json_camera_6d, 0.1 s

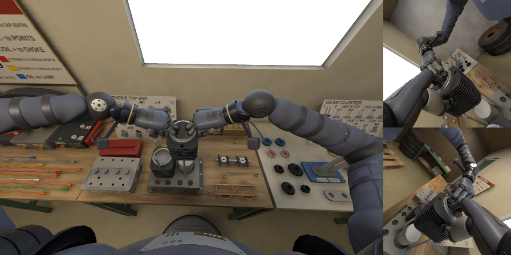R 18 28 462, -27 46 85, -96 -14 -23, 11, tips 15 36 123, 24 63 124, 5 60 125, -10 43 56, -22 42 51. L -78 28 464, 34 46 82, -94 15 31, 12, tips 14 -33 123, 24 -62 124, 6 -59 125, -10 -43 56, -22 -42 51. Base. Head 2 49. Camera 741, 0 -65 -76
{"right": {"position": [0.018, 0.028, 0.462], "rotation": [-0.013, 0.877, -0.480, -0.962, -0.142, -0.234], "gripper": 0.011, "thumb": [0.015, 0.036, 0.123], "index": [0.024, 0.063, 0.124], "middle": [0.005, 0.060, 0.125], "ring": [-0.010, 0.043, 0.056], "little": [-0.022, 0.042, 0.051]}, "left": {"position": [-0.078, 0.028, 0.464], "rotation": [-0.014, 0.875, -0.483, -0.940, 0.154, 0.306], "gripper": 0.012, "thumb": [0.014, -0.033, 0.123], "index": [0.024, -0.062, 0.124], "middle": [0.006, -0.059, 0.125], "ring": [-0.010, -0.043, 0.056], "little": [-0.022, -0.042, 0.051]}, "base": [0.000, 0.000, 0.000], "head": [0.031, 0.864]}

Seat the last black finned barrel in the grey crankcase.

{"right": {"position": [0.019, 0.034, 0.467], "rotation": [-0.012, 0.878, -0.479, -0.960, -0.145, -0.241], "gripper": 0.000, "thumb": [0.018, 0.073, 0.102], "index": [0.021, 0.047, 0.118], "middle": [0.005, 0.038, 0.113], "ring": [-0.011, 0.043, 0.056], "little": [-0.022, 0.042, 0.051]}, "left": {"position": [-0.077, 0.034, 0.467], "rotation": [-0.019, 0.878, -0.479, -0.936, 0.154, 0.318], "gripper": 0.000, "thumb": [0.018, -0.074, 0.101], "index": [0.022, -0.047, 0.119], "middle": [0.005, -0.038, 0.113], "ring": [-0.010, -0.042, 0.056], "little": [-0.021, -0.041, 0.052]}, "base": [0.000, 0.000, 0.000], "head": [0.031, 0.864]}
